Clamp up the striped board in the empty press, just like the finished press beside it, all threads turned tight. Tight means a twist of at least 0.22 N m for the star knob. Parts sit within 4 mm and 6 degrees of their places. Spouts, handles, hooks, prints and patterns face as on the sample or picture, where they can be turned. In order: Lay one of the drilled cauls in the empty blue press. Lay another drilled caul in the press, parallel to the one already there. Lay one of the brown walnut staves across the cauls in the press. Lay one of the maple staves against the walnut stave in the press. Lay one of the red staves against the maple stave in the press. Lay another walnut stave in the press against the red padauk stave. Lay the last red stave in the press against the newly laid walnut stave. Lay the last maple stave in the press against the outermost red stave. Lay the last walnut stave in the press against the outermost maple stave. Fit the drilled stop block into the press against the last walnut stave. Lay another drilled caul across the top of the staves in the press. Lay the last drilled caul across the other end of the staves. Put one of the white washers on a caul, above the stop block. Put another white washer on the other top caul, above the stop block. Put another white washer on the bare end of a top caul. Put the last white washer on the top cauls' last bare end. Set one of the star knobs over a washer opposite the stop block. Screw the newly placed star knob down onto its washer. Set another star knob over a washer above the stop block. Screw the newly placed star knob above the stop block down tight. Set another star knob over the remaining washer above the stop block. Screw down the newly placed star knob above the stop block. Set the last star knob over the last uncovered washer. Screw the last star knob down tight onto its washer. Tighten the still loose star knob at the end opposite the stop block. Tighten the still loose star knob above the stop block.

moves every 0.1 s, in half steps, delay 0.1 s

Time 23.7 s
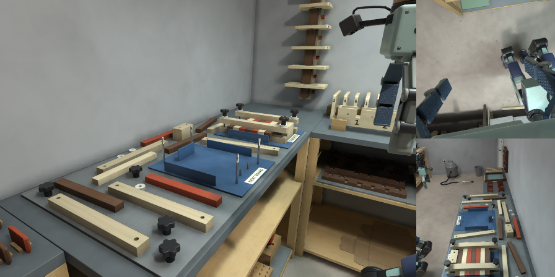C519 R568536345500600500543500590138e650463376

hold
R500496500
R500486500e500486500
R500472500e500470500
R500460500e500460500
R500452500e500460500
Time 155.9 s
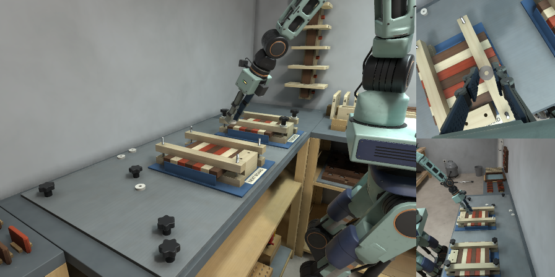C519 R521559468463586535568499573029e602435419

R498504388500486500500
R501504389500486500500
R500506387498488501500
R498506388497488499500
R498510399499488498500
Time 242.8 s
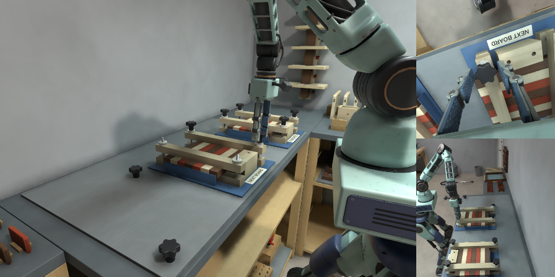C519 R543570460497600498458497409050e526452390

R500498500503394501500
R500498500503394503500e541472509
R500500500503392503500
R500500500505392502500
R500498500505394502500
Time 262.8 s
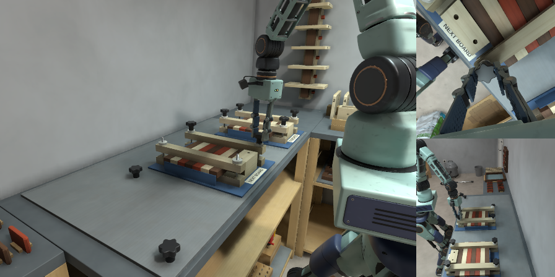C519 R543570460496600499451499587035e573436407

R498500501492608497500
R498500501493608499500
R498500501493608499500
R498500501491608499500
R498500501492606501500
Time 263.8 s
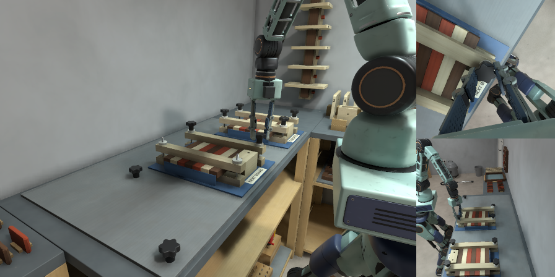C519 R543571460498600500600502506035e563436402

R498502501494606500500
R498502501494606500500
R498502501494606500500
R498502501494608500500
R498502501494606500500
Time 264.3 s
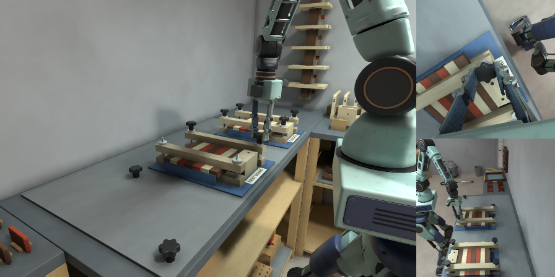C519 R543571460497600499549501413035e556437400

R498502501493606499500
R498502501493608499500
R498502501493606499500
R498502501493606499500
R498502501491608499500
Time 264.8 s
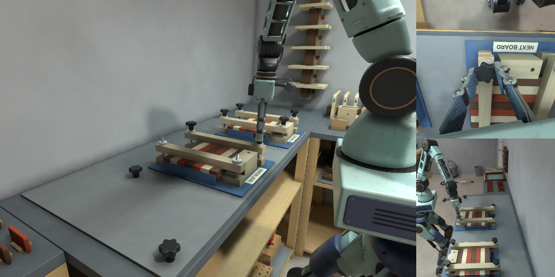C519 R543571460497600500462499408035e551439398

R498502501491608499500
R498502501491598499500
R498502501494562500500
R498502501496522502500
hold
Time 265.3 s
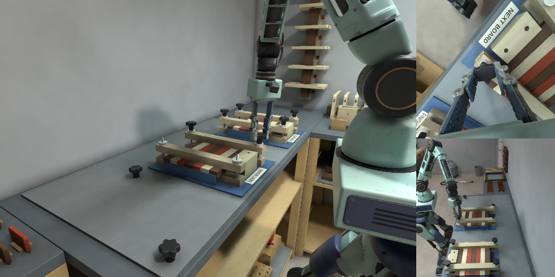C519 R543571460498600500408498462035e543442395

hold
R498502501496496502515
R498502501496490502500
R498502501498474501500
R502500499501456502500
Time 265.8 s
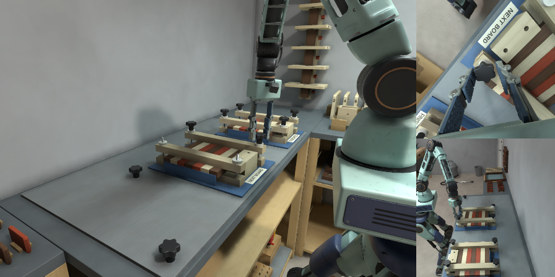C519 R543571460498600499411497454050e543442396

R501500497501430502500
R502500499501408502500
R500500500503400501500
R500500500503398503500
R500500500503398503500
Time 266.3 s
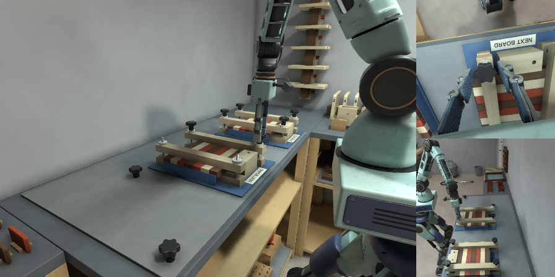C519 R543571460498600498464498407050e549440398

R500500500503398503500
R500498500503400501500
R500498500503398501500
R500500500503400503500
R500500500503400503500
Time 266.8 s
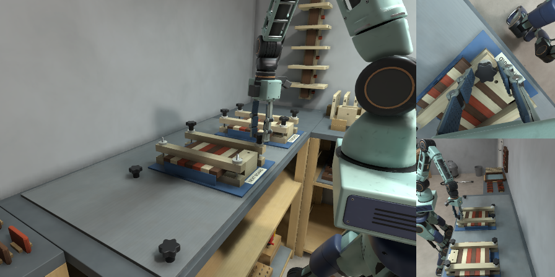C519 R543571460497600498557500418050e556438400

R500500500503398501500
R500500500503398501500
R500500500503398503500
R500500500503398503500
R500500500503400501500
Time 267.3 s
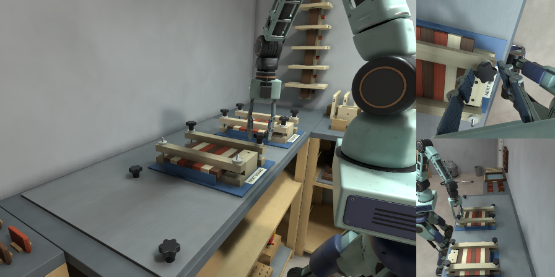C519 R543571460497600498599503509050e563437403

R500500500503398501500
R500500500503398503500
R500500500503400503500
R500500500503398501500
R500500500503398501500
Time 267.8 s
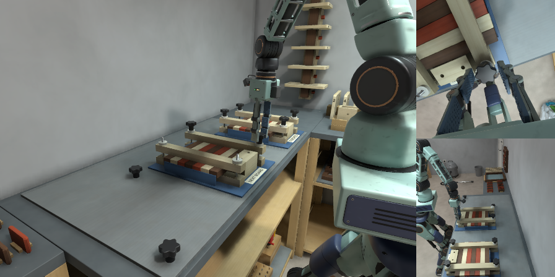C519 R543571460497600498549503587050e567437405

R500500500503398503500
R500500500503400503500
R500500500505398502500
R500500500504398500500
R502500499503400501500
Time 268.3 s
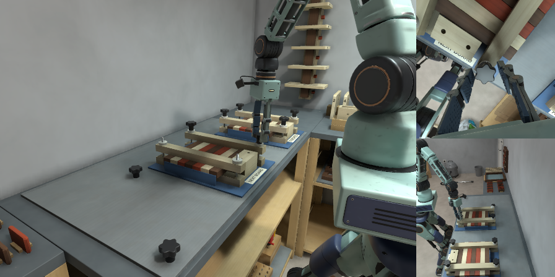C519 R543571460497600498456500590050e572437407

R500500500503406501500
R500500500501440502500
R500500500500480500500
hold
hold
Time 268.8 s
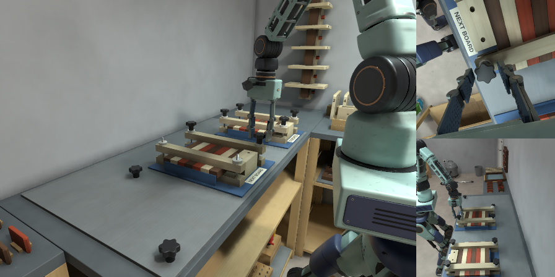C519 R543571460497600498421499561050e574437408

R500500500500504500460
R500500500500510500460
R500500500500524500460
R500500500498544501462
R498500501497570499500
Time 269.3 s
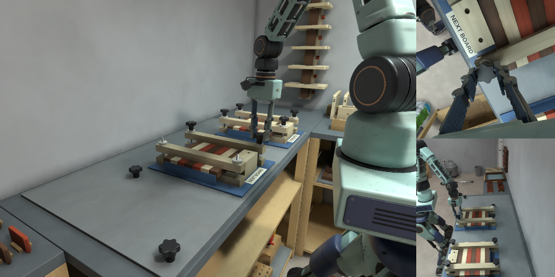C519 R543571460497600498434499575035e573437408

R498500501497592499500
R498500501496602500500
R498500501495606498500
R498500501493606499500
R498500501493604499500
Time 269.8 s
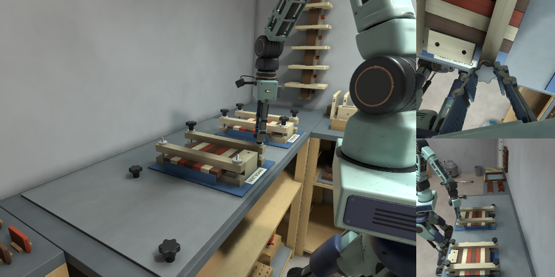C519 R543571460497600500521501598035e568436405

R498500501494604500500
R498500501492606501500
R498500501492606501500
R498500501494604502500
R498500501494604502500
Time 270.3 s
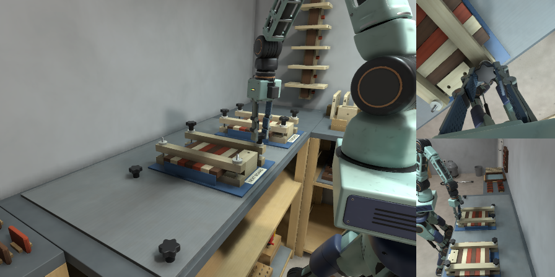C519 R543571460498600500593502536035e563437403

R498500501494604502500
R498500501494606500500
R498500501494598500500
R498500501496564500500
hold
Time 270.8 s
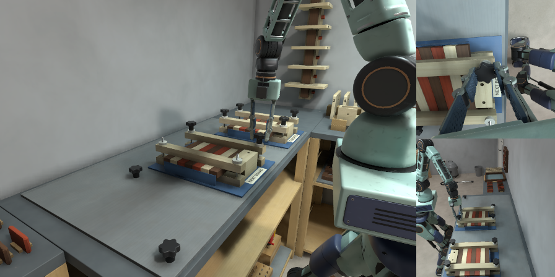C519 R543571460498600499591502458035e559437401

R498500501496508502500
hold
hold
R498500501498504501515
hold
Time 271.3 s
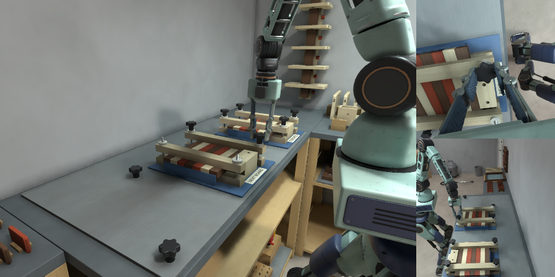C519 R543571460497600499589502454035e559437401

hold
hold
R502498499
R500480500
R498460496
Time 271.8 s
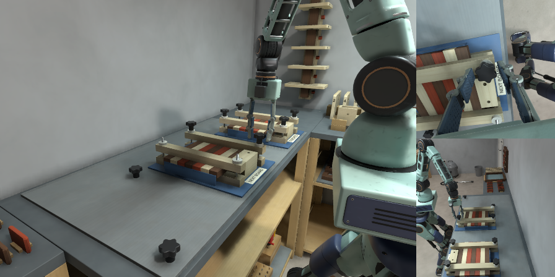C519 R543569460497600499588502453050e560437401

R489454479500494500500
R475462456500488500500
R459480433499480498500
R449498415499476498500
R446508408500474500500
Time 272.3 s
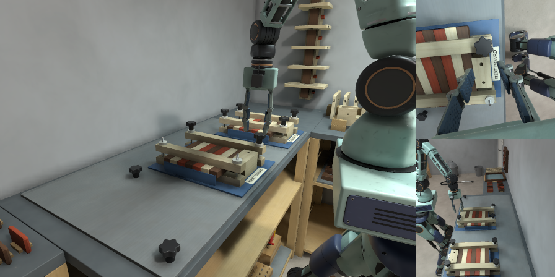C519 R535562446498600499594501465050e565432389

R445510406500472500500
R446510408500472500500
R444512409500474500500
R445512406500474500500
R445514406498474501500
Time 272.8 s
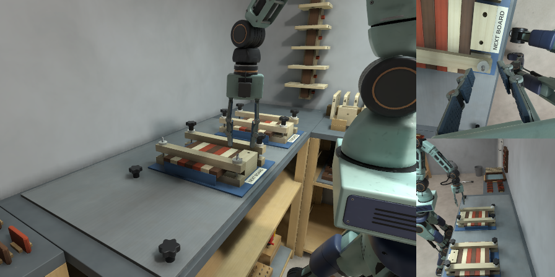C519 R521564423499600499599501488050e566431383

R447514410498474501500
R446514408500472500500
R445514406500472500500
R445514406498474501500
R444516409498474501500
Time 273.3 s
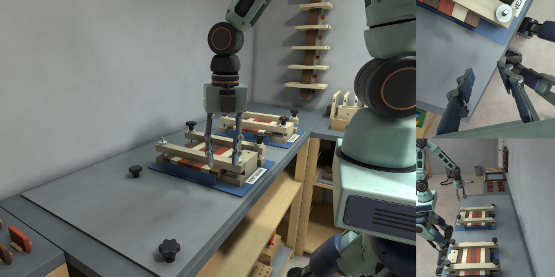C519 R505569395500600500599500516050e559432377

R444516409500474500500
R446516408500474500500
R445518406498472501500
R444518409498472501500
R446518412501474502500
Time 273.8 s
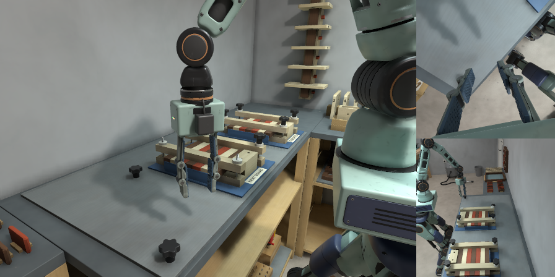C519 R489573370501600500592499540050e546436371

R447520412501476502500
R455524419498478501500e453528481
R467526442498484501500e460524489
R481524471498492501500
R493514490499496503500
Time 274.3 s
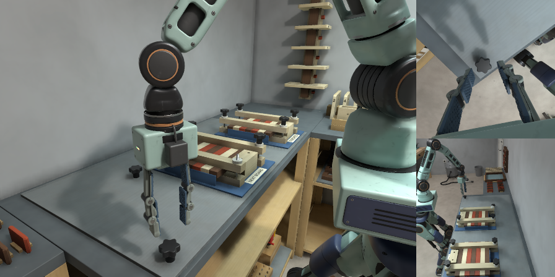C519 R479579353501600501584499555050e536442366

hold
hold
hold
R500518500499500498503
R500534500499502498500
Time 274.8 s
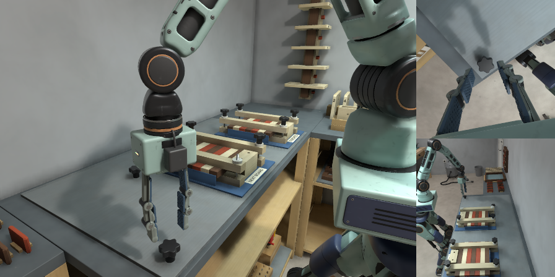C519 R479581352500600500583500556050e534443365

R500546500
R502546499
R500540500
R500526500
R500512500
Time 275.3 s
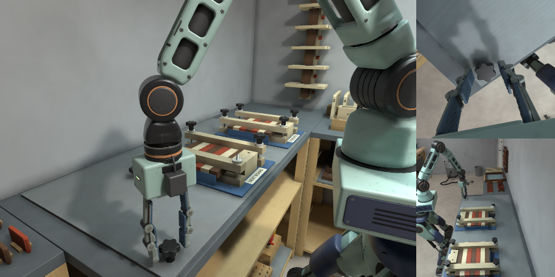C519 R479593352501600500583499555053e526449364

hold
hold
R500500500500500500460
R500500500500500500460
R500500500500500500460
R500500500500500500460
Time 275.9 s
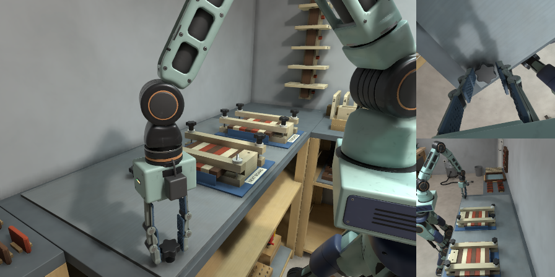C519 R479593352500600500583499555036e526450363

R500500500500500500464
hold
R501498502
R502484506500498500500
R508468514500494500500
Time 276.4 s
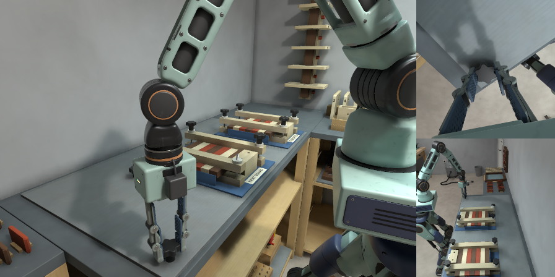C519 R479592352500600500583499556035e527449364

R523458538500484500500
R535456563500474500500
R544458577499470498500
R548458584499468498500
R549462586500466500500
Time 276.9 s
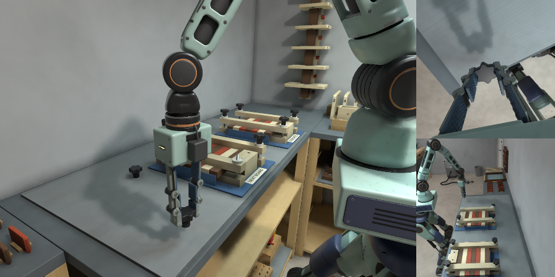C519 R489580369500600500568500573035e541439375

R548462588502466499500
R547464585501466497500
R547464586501464497500
R549466586502466499500
R549466586502466499500
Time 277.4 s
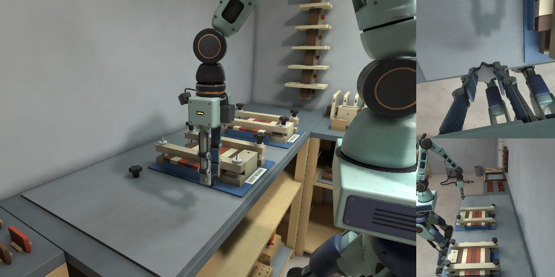C519 R501571390500600499544501590035e555434381

R547468586502466499500
R549468586501466497500
R550470587501464497500
R547474586502464499500
R540484574502470499500
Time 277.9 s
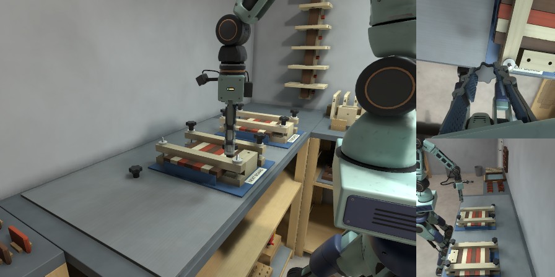C519 R516562416500600499509501600035e569430383

R530498557502478499500
R518514532502486499500
R507524510
R501518502
hold
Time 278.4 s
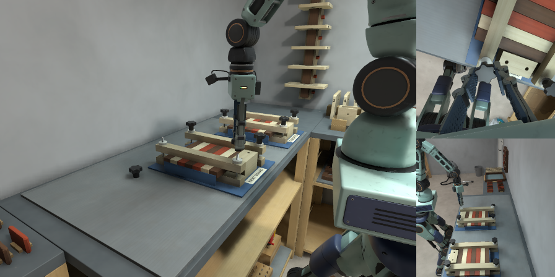C519 R520564424500600500498500600035e568431386

hold
hold
R499506498
R499514498499500503500
R499516498
R500512500501500502500
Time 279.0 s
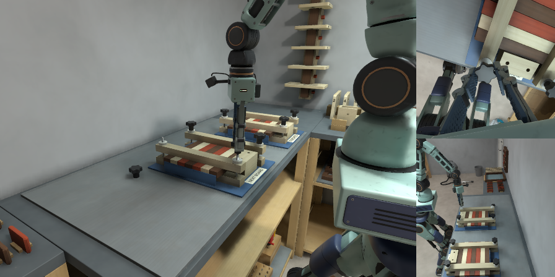C519 R520566424499600500498500600035e567431387

hold
R500502500
hold
hold
R500508500499500503500
R500516500499506503500
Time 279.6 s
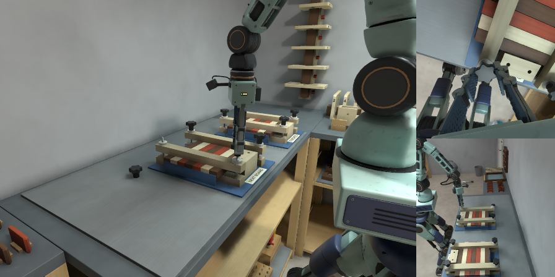C519 R520567424499600500498500600035e567431388

R500512500499544503500
R499504498498582501500
R499502498496598502500
R499502498496602502500
R499502498494604502500
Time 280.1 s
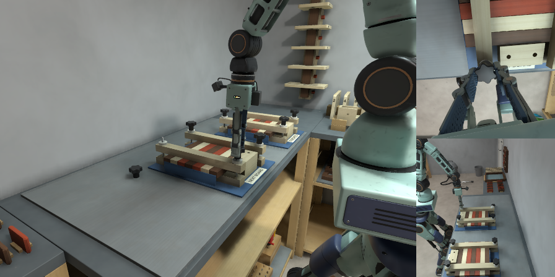C519 R520570424498600501555500584035e564432387

R499502498494604502500
R499502498493602503500
R499502498493602505500
R499502498495602504500
R499502498495602504500
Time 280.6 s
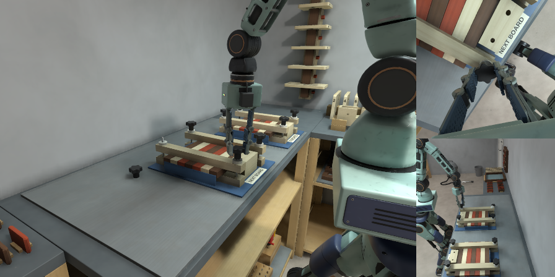C519 R520570424499600501600501502035e563432385

R499502498495604504500
R499502498495604504500
R499502498495604504500
R499502498495604504500
R499502498495604504500
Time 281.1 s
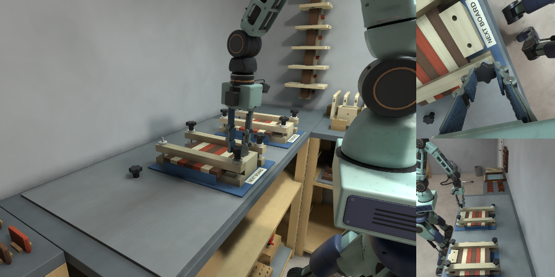C519 R520570424498600501557502418035e561432384

R499502498495602504500
R499502498495602504500
R499502498494604502500
R499502498494604502500
R499502498494596502500
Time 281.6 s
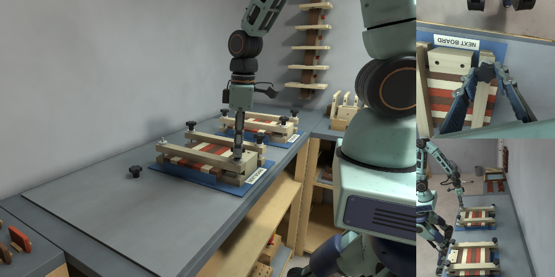C519 R520570424498600502463501407035e559432381

R499502498494558502500
R499502498495520504500
hold
hold
R499502498496498502515
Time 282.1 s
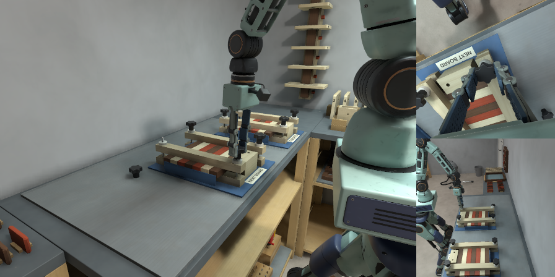C519 R520570424498600502433500426035e558432380

R499502498496492502500
R499502498497474503500
R500500500499454503500
R500498500501428502500
R500498500502406499500
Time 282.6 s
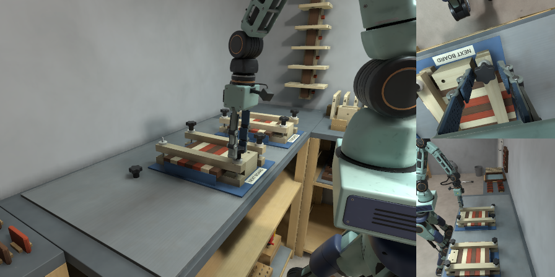C519 R520570424497600500454499411050e559432382

R500500500504394498500
R500500500504392500500
R500500500503394501500
R501500502503394501500
R500500500502394499500
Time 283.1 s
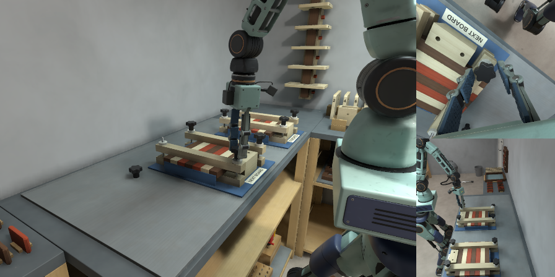C519 R520570424497600500540501408050e561432383

R500500500504394498500
R500500500504392500500
R500500500503394501500
R500500500503392501500
R498500501504392500500
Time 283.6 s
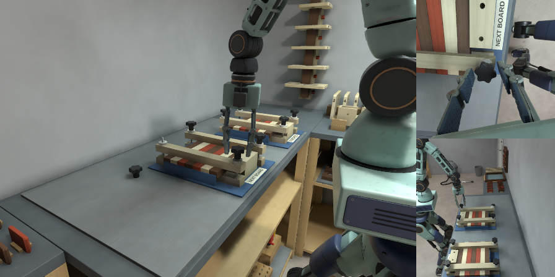C519 R520570424497600500600503495050e563432386

R500498500504394500500
R500498500504394498500
R500500500504394498500
R500502500504392498500
R500500500502394499500
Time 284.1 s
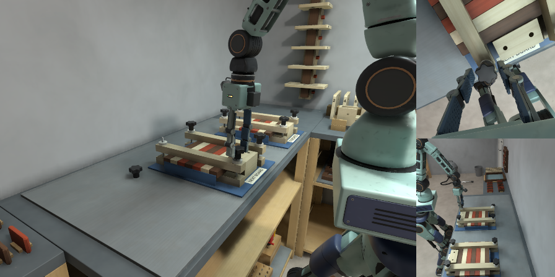C519 R520570424497600500556501583050e564432388

R500500500503394501500e510500513
R501500502503394501500
R501500502504394500500
R500500500504396500500
R500500500504394498500
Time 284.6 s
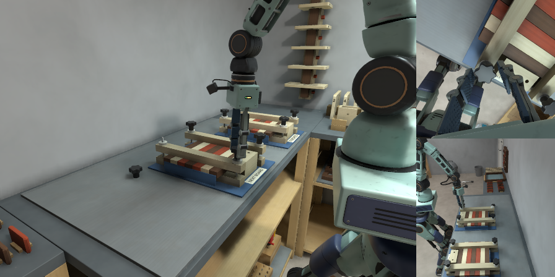C519 R520570424497600500460499592050e567432390

R500500500504394498500
R500500500502394499500
R500500500503394501500
R498500501504392500500
R500500500504392500500
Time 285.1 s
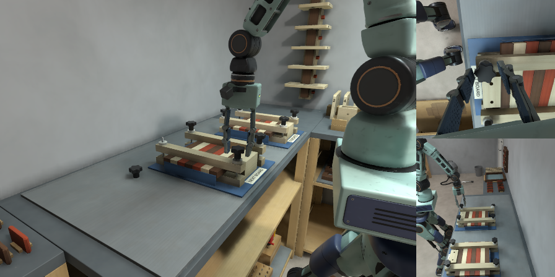C519 R520570424497600500403497525050e568432392

R500500500502394499500
R500500500502396499500
R500500500504402500500
R500498500503438501500
R500498500500478500500
